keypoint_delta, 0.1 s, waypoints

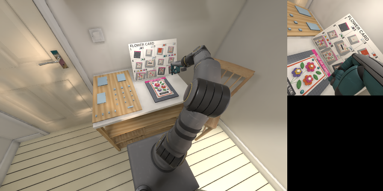R 200 408 538, -3 100 4, -56 -5 83, 0, tips 18 37 68, 14 40 105, 5 36 62. Base. Head -18 50. Camera 578, 0 77 64, 100 0 0

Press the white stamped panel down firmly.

done
